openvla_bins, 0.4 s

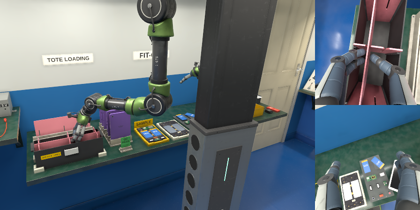R 237 -162 1571, -23 47 85, 96 -1 27, 126, tips 0 -75 146, 12 74 147, -12 74 147. L -431 176 1160, -38 93 0, -53 -21 82, 10, tips 0 14 145, 12 -13 146, -12 -13 147. Base. Camera 1542, 3 -93 -37

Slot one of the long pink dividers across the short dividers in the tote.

128 128 128 128 128 128 255 128 128 128 128 128 128 128 128 128 128 124 126 128 128 128 33 128 128 128 128 128 128 128 128 128 128 128 128
